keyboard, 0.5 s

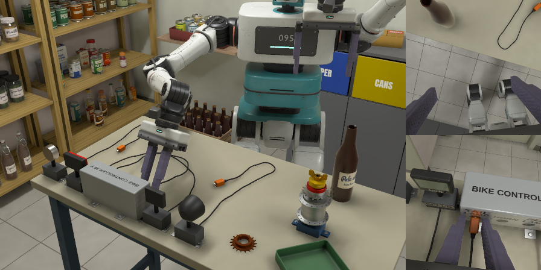R -149 687 955, -29 85 -44, -83 0 56, 28. L 321 444 1156, 0 100 0, -99 0 16, 128. Base. Camera 735, -1 49 87, 100 1 0

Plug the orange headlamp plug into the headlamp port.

R> d12 r24 w10 i1 e1
